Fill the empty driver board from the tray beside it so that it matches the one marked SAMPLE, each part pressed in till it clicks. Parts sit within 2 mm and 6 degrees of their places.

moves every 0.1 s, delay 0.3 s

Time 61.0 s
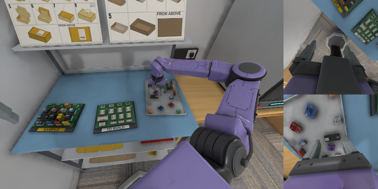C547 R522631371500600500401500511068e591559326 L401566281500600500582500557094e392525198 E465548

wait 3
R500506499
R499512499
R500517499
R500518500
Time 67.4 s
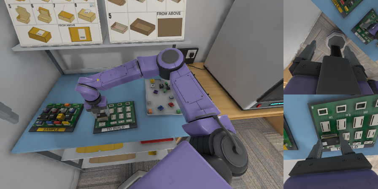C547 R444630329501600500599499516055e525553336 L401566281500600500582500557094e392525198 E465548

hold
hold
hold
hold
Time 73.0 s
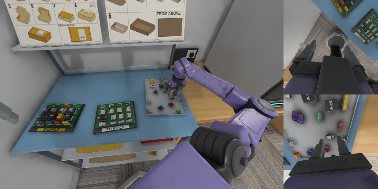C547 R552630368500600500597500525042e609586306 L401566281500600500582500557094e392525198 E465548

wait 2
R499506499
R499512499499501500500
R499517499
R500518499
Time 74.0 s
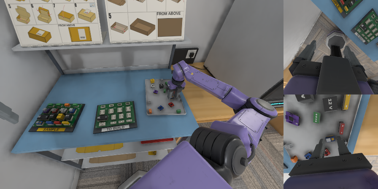C547 R552636367500600499597500524042e609586306 L401566281500600500582500557094e392525198 E465548

R500501500
R500500500500500500460
R500500499500500500460
R500500500500500500463
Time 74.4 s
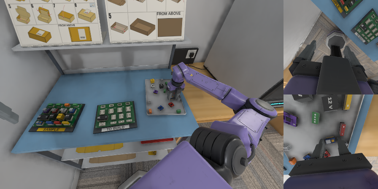C547 R552638368500600500597500524042e609587306 L401566281500600500582500557094e392525198 E465548

hold
R500499500
R499493500
R497486499
R489477495500501500500
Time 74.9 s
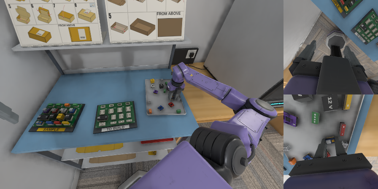C547 R552638368500600499597500524029e609587306 L401566281500600500582500557094e392525198 E465548

R478472489
R461474481500501500500
R447482475500502500500
R437490471
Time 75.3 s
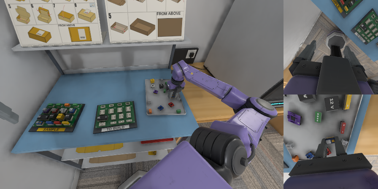C547 R549632366500600500597500524029e608585307 L401566281500600500582500557094e392525198 E465548

R433496469
R432498468500502501500
R432500467e462450534
R432500467e453456534
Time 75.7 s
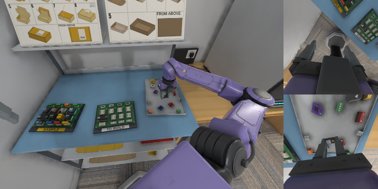C547 R531627358501600500597499522029e603575316 L401566281500600500582500557094e392525198 E465548

R431501467499502501500e447461533
R431501467
R430501467499502502500
R431500467
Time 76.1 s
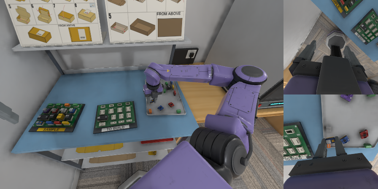C547 R510627349501600501598499521029e589559328 L401566281500600500582500557094e392525198 E465548

R430500466
R431500467500501501500
R430500467500502501500
R431500467
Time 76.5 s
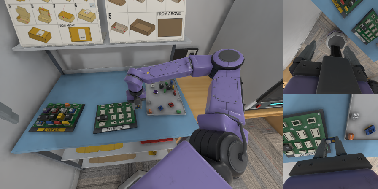C547 R485627337501600500598499519029e569551336 L401567281500600500582500557094e392525198 E465548

R431501467499502502500
R432502468
R436504470499502501500
R447509475
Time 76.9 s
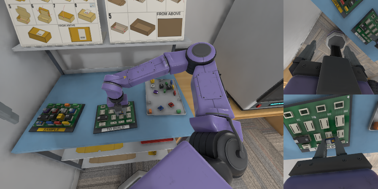C547 R466627328501600500599499517029e546548338 L401567281500600500582500557094e392525198 E465548

R460513481500502501500
R476513489
R488510495
R496506499
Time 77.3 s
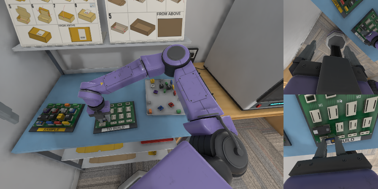C547 R449630320501600500599499515029e527550336 L401567281500600500582500557094e392525198 E465548

hold
hold
hold
hold
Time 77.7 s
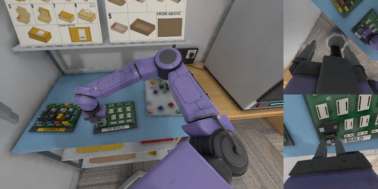C547 R445632319500600500599500515029e524552335 L401566281500600500582500557094e392525198 E465548

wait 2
R500501500
R500503500
R500505500
R500507500
R500511500
R500515500
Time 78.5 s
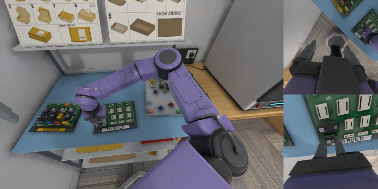C547 R445633319500600500599500515029e524552336 L401567281500600500582500557094e392525198 E465548

R500515500
hold
R500504500
R500499500
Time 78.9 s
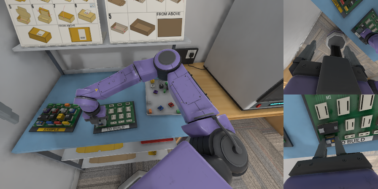C547 R445635319500600500599500514029e523554336 L400566281500600500582500557094e391525199 E465548

R500498500
hold
hold
hold
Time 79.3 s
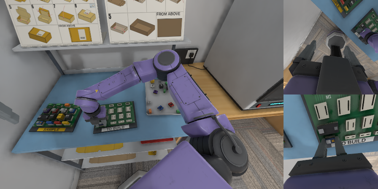C547 R445635319500600500599500515029e523554336 L401567281500600500582500557094e392525198 E465548

R500498500501500500510
R500498500500500500509
hold
R501500500500500500500
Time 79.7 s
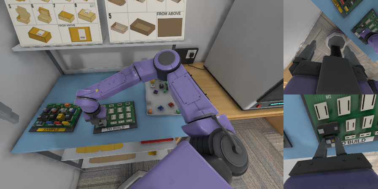C547 R445635319500600500599500515039e523553336 L401566281500600500582500557094e392525198 E465548

R500497500
R500490500
R503482502500499500500
R509476507500496500500
R521479516500492500500
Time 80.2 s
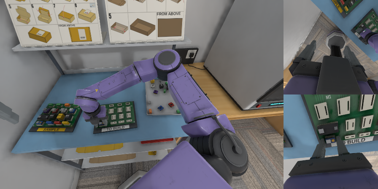C547 R445634319500600500599500515038e523553336 L401567281500600500582500557094e392525198 E465548

R535486528500488500500
R546494537500484500500
R553498542500482499500
R555501543500482499500
